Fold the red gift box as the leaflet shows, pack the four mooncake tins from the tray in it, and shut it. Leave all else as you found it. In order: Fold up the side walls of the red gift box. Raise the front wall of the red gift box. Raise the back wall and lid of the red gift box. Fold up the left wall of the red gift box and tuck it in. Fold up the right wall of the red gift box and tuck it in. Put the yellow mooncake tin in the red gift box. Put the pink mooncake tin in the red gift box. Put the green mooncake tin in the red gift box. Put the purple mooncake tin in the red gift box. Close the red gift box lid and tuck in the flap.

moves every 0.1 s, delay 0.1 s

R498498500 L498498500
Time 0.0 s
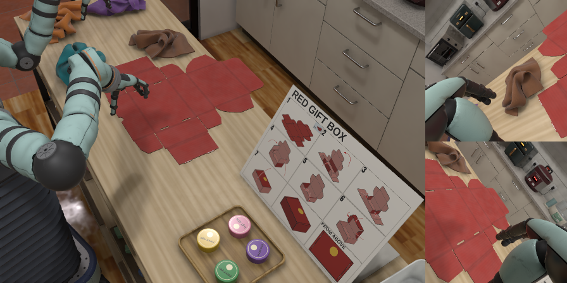C547 R446705477500600500570500571080t513490603i518589604m503590605e431659385 L409700577500600500430500429081t513510603i518411604m503411605e357717542

B499496497
B495486488
B490472476
B486460465
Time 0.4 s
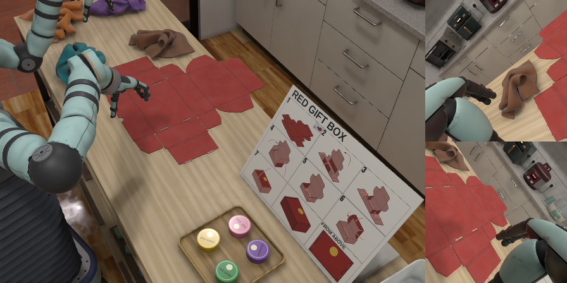C547 R447704472500600499572501570080t513490603i518589604m503590605e431659381 L413701573500600499428499430081t513510603i518411604m503410605e360717538

B483451458
B481446453
B480445452
L497499502 B481449454
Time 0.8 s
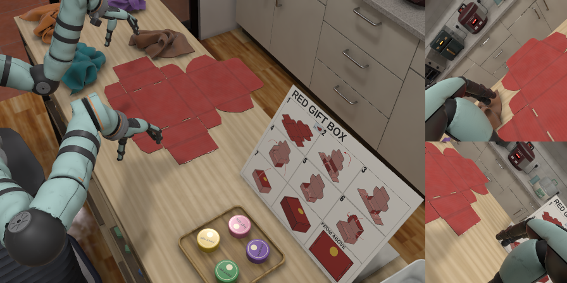C547 R457705432500600500580500559080t513490603i518589604m503590605e428659349 L437700537500600500420500441081t513510603i518411604m503411605e377717514

R496497504 B483454460
B487464469
B492477479
B496490491
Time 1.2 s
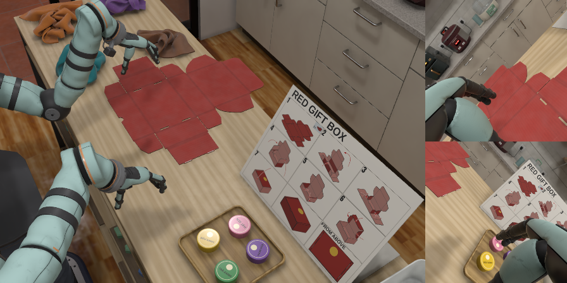C547 R460705399500600501586500550080t513490603i518589604m503590605e423659319 L452700506500600500414500450081t513510603i518411604m503411605e391717488

hold
hold
hold
hold
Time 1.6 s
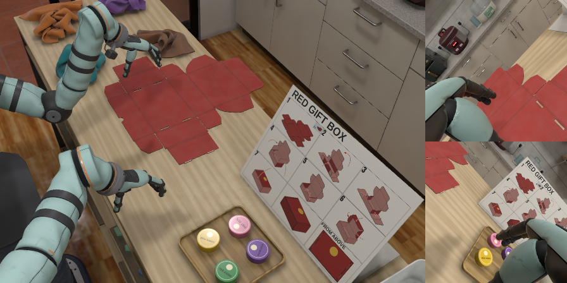C547 R460705400500600499587500550080t513490603i518589604m503590605e422658315 L452701507500600499413499450081t513510603i518411604m503410605e393717485

hold
hold
hold
hold
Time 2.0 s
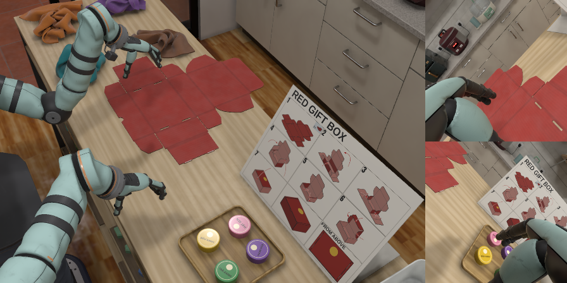C547 R460705398500600500587500550080t513490603i518589604m503590605e421659314 L453700505500600500413500450081t513510603i518411604m503411605e393717485

hold
Re502505499
Re504510499
Re505512498 L499498499
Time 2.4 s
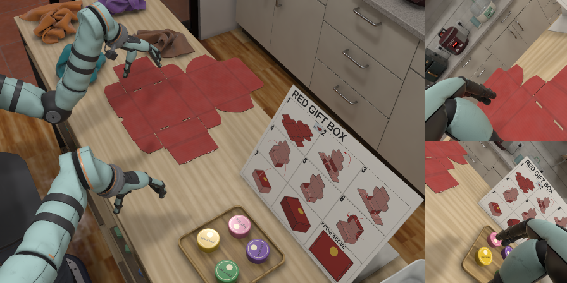C547 R460705398500600500587500550080t513490603i518589604m503590605e421660314 L452700505500600500413500450081t513510603i518411604m503411605e393717485

Re507514500
Re508517500
R498498500e509523501
Re511532501
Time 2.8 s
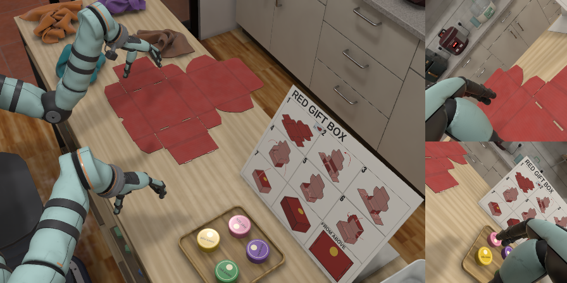C547 R460705398500600500587500550080t513490603i518589604m503590605e424666314 L453700505500600500413500450081t513510603i518411604m503410605e393717485

Re514537505
Re516542511
Re516546514
Re515546518
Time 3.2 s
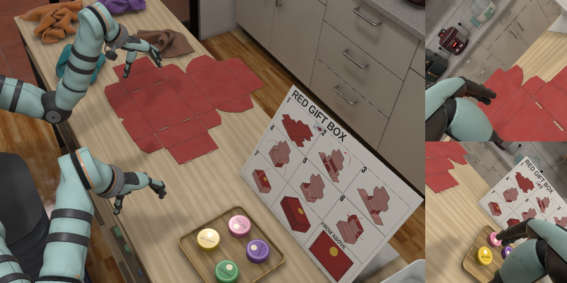C547 R460705398500600500587500550080t513490603i518589604m503590605e430683316 L453700505500600500413500450081t513510603i518411604m503410605e393717485

Re514544522
Re512540524
Re509529521
hold
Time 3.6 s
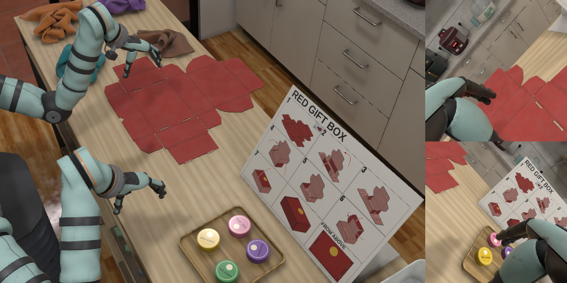C547 R460705398500600501587500550080t513490603i518589604m503590605e436702325 L453700505500600500413500450081t513510603i518411604m503411605e393717485

hold
hold
R499507521503499498500t500502500i500499500m500499500 L499507518501501496500t500498500i500501500m500501500e488510536
R501515541505497497500t500508502i500495501m500497500 L500516537501502492500t500492502i500505501m500503500e472517572
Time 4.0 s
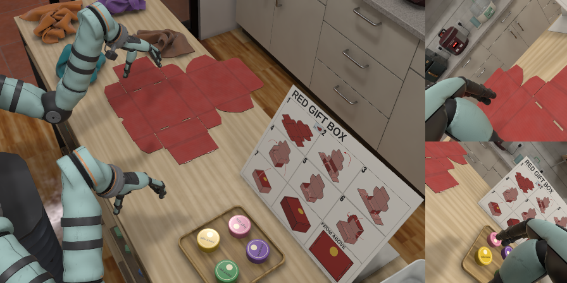C547 R460705399500600501587499550080t513490603i518589604m503590605e437705327 L453700506501600500413501451081t513510603i518411604m503411605e393717485

R501517551506496497500t500503501i500497501m500496500e513535545 L500522546500503491500t500497501i500504501m500504500e462514580
R501518551506496496500t500509502i500491501m500494500e506541549 L499523546500503492500t500491502i500509501m500506500e461510563
R500518548507496496500t500501500i500498500m500498500e498544550 L499522544500503491500t500499500i500502500m500502500
R500517546507496496500t500503500i500498500e490543550 L499520541500503490500t500497500i500502500
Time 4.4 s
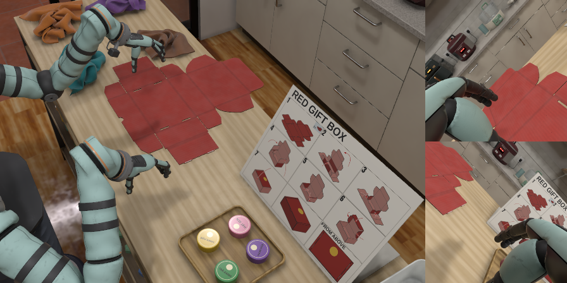C547 R462714421505599509584491554074t513496605i518582606m503585605e442718344 L454710525512599501412512454074t513504605i518418606m503415605e380722514

R500517546507496496500t500513501i500493501m500496500e485539549 L499519541500503490500t500487501i500507501m500504500
R501518547507496496500t500502500i500497500m500495500 L500520543500503490500t500498499i500503500m500505500
R501519548507496496500t500501499 L500522544501503491500t500499499m500505500
R501518548508496496500t500499499i500501499m500499500 L500521544501503491500t500500499i500501500m500502500
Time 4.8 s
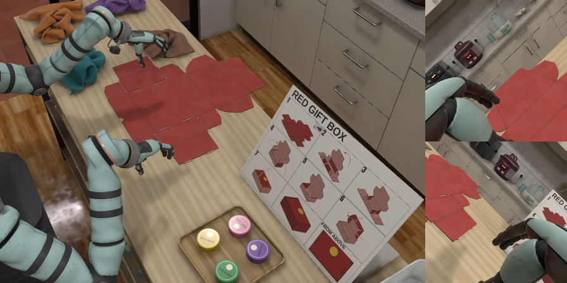C547 R464722441509598519580482558063t513503606i518577606m504581605e438733365 L456720543526597500412524458063t513497605i518423606m503419605e367726525

R501518548508496496500t500513500i500492501m500495500 L500520544501503490500t500485500i500510500m500506500
R502519547508496496500t500501500i500497500 L499521543501503490500t500497500i500504500m500505500
R502519546508496497500t500501500i500497500m500495500 L499521543501503490500i500498500m500501500
R502519546507495497500t500502499i500500499m500498500 L500521543501503490500t500496499i500501500m500504500
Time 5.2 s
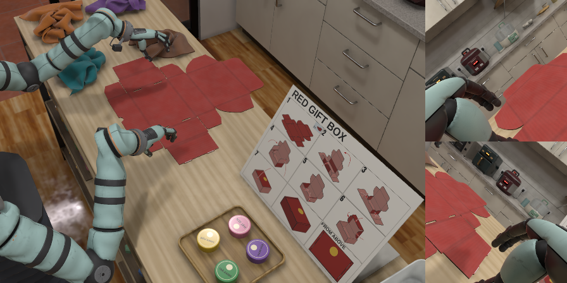C547 R465731463512595529575472560055t513507605i518574606m504576605e433739376 L457729562538592499414535462052t513491605i518428606m504424605e358728530

R502519546507495496500t501516499i500491500m500495500 L500521543501503491500t500501500i500501500m500502500
R502517543508496497500t500501500i500498500m500497500 L499519540501503491500t500496500i500502500m500502500
R501510526506497498500t500508499i500493499m500494499 L499511525t500503500i500501499m500502500
Rt499492500i500503500m500499500
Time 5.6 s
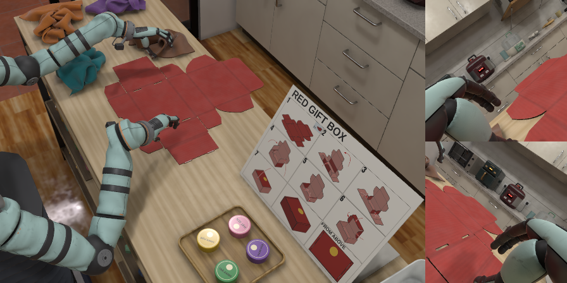C547 R466739483513591538570464562045t513513605i518569606m504572605e432740385 L458738580549587497418546466051t513491605i518428606m504426605e357724534

R500499499
Rt500493500i500504500
Rm500501500
hold
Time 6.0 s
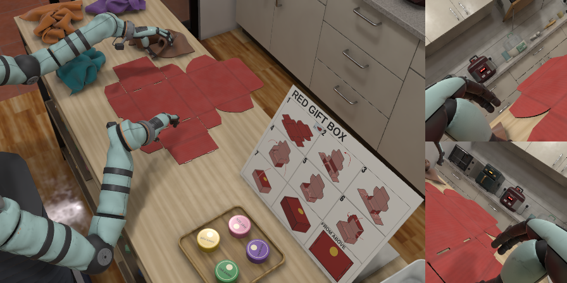C547 R466739484514591540569462562051t512508605i518572606m504571605e431740385 L458738580550587498418547467052t513493605i518429605m504428605e357724534

R500498498 L499498499
L499497498
hold
hold
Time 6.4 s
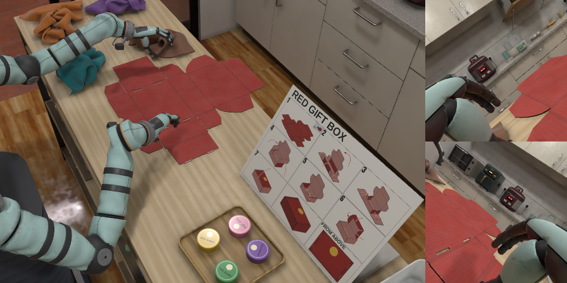C547 R467739483514591540569462562052t513507605i518572605m504572605e431740385 L458738580550587498418546466052t513493605i518428605m504428605e357724534

hold
R504513501 L505512506501499498500
R509527503 L510525512501498497500
R507527502 L508527507501498498500
R502520500 L502520500
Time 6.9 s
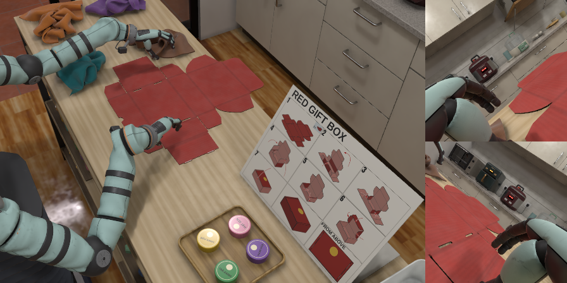C547 R469745484514591540569462562052t513507605i518572605m504572605e431741384 L460744583552585499420549466052t513493605i518428605m504428605e360723533

R499510499 L498510498
L498502498
hold
Rt500499500
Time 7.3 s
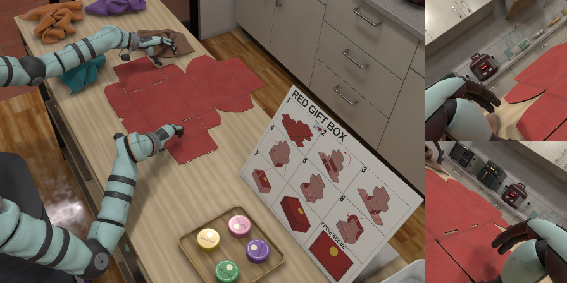C547 R469751484514591540569462562051t513508605i518572605m504572605e429742383 L461750584553585500420549465051t513491604i518428605m504428605e362723532

R500499497 L499499496t500503500
R502499482e503500483 L498499480499502501500
R505498466t499498500e504499468 L496499463498504502500t500504500
R508498458e503497462 L494499455499505503500t501505500
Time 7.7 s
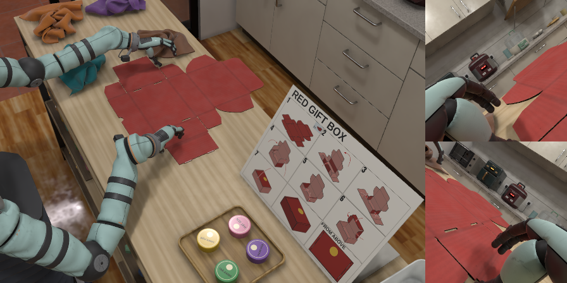C547 R470751482514591540569462562051t513508605i518572605m504572605e430742380 L461750581552585499419548466050t512491604i518428605m504428605e360725531

R511499457e503495462 L492499454499505503500e485523485
R515499460e505492464 L490500455498504502500t502505500
R517499465t500501500 L488500458499503502500
R515499479 L484500464499503503500
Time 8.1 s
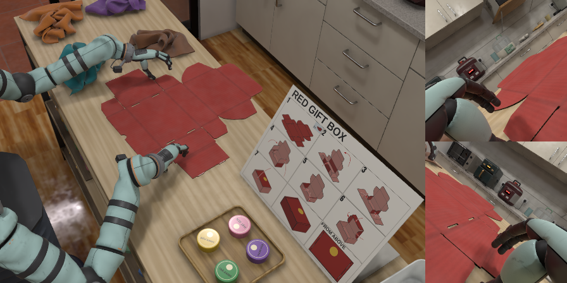C547 R474751464514591540569462562053t512506605i518572605m504572605e430740363 L457750562548588495416545470052t512493604i518428605m504428605e352736525

R514499493 L477501470498502504500
R523498504501500498500 L470501475498501504500
R532498509502500497500t500499500 L465501476498501503500
R531497512503501496500 L463500473498501502500
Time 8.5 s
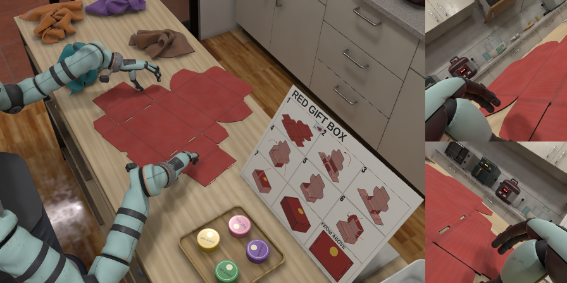C547 R482751459514590541568461562052t513507605i518572605m504572605e433736359 L447750548543590493413540472053t513493605i518428605m504428605e343743521

R527497514504501495500 L463500470t500504500e468515483
R523497516505500495500 L466500466e471514479
R522498517504500495500 L470500463499501500500e473512478
R521498518504501495500 L475500460499505500500e476509481
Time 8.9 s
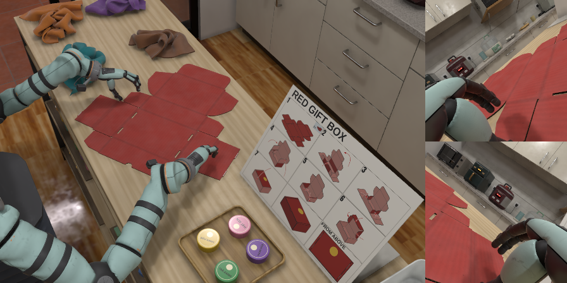C547 R495750465520587545566454559053t512506604i518572605m504572605e438733366 L431751536542591492412538472053t513493605i518428605m504428605e328749514

R520498519504501496500t500501500 L479500457500508500500
R520498519504502496500 L484500455500511500500
R520498518504504495500 L487500455499513500500
R517497518504504495500 L489500455499513500500
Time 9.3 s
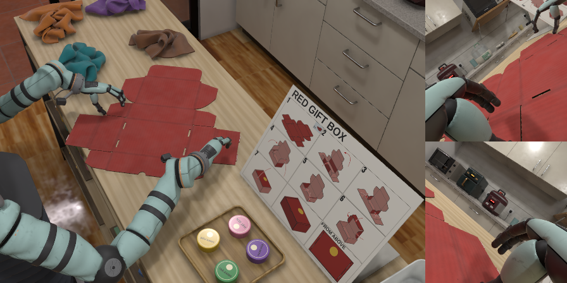C547 R505749473525583550564447556052t512506604i518572605m504572605e441731375 L422750518541591488410538481053t512494605i518428605m504428605e319752507

R512498517503504496500t501500500 L491500455499512500500
R506498515502503497500 L493500455499511500500t502503500
R501498515502502498500 L494500455499510500500e499505487
R498498517 L495500455499510500500t503503500e502505485
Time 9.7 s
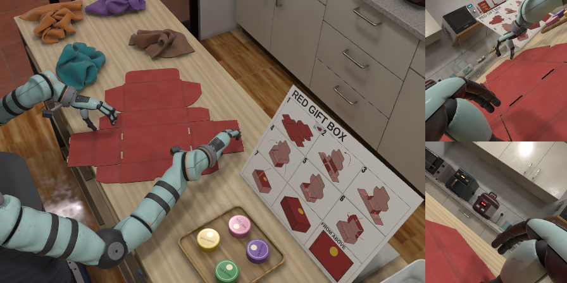C547 R512749480532579552563441550052t513507604i518572605m504572605e440731385 L418750499538591481407538497053t511494604i518428605m504428605e315753504

R496499519501502499500 L496500455500510500500e503505485
R495498521501502498500 L498500455500509500500e505504485
R494498521 L500500455499509500500t504502500e507504483
R493499521501501499500 L503500455499508500500t504501500e511505481
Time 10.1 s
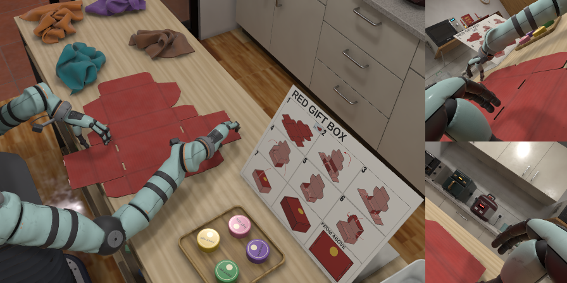C547 R511749488535578552563439548051t513508604i518572605m504572605e438732395 L416750480534591476408537510054t511495604i518428605m504428605e316755497

R492498521501501499500t500498500 L506500455499506499500e513503488
R489498525501501499500 L510499458499505499500e517501501
R486498529t500498500 L511499465t501500500e520499507
R489499520 L506499480500502500500t500499500e513499506
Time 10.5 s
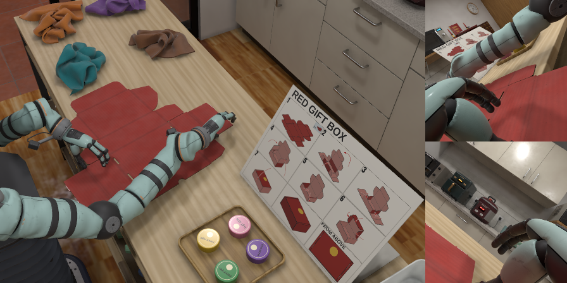C547 R508749499537577553563438546052t512507604i518572605m504572605e434731405 L418751461532591472409538518055t515496604i518428605m504428605e322757492

L501498493e505499503
Rt501498500 Lt499498500e501499502
Lt499498500
R499498499 Lt498498500
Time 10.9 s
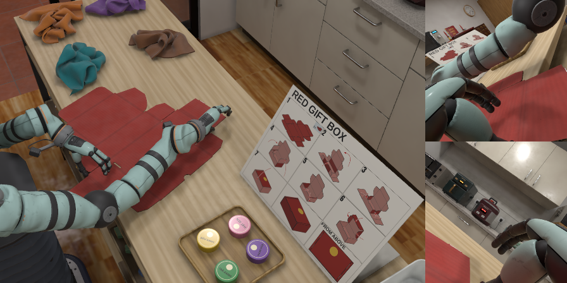C547 R506749504537577553563438546052t512507604i518572605m504572605e432730410 L420751456531591472409537520054t515495604i518428605m504428605e325756493

hold
L499499500
R498497499 Lt498498500
hold
hold
